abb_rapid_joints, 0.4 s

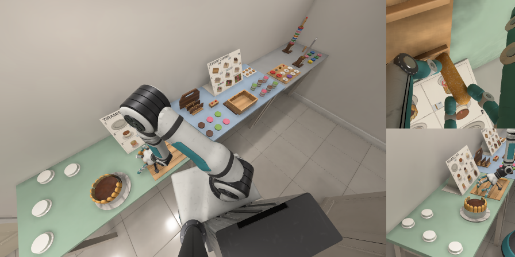R joints -47 48 133 -2 -51 0, 409 380 65, 51 57 -64, 42 48 77, 50, tips 0 -33 147, 105 -34 136, 20 27 147, -20 26 147, -108 -35 133. Torso joints 756. Base. Camera 8 167 888, 51 -17 -84, -31 -95 0
MoveAbsJ [-46.7,47.5,133.0,-1.7,-50.7,-0.1], vmax, fine, tool0;
g_MoveTo 50.2;
Set_thumb [0.0,-33.0,146.6];
Set_index [105.3,-34.0,135.9];
Set_middle [19.7,26.7,146.6];
Set_ring [-19.8,26.5,146.6];
Set_little [-108.4,-35.0,133.4];
Set_torso [755.5];
Set_base [0.0,0.0,0.0];

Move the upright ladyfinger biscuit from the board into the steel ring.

MoveAbsJ [-46.7,48.4,133.2,-1.7,-51.8,-0.2], vmax, fine, tool0;
g_MoveTo 63.6;
Set_thumb [0.0,-40.2,146.6];
Set_index [113.1,-36.2,129.5];
Set_middle [23.7,31.7,146.6];
Set_ring [-23.9,32.0,146.9];
Set_little [-113.6,-36.3,128.3];
